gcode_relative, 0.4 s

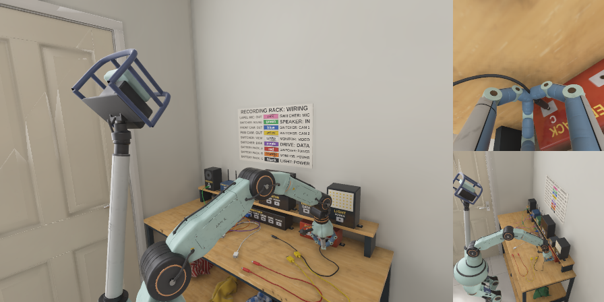R 656 -185 21, 27 0 -96, 91 34 25, 0, tips 0 0 133, 10 4 132, -9 4 132. Base. Camera -327 -534 628, 72 68 -15, 68 -73 -5

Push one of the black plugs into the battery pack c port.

G91 G1 X4.1 Y-2.0 Z-1.9 A0.2 B-0.1 C-0.3 S0.6
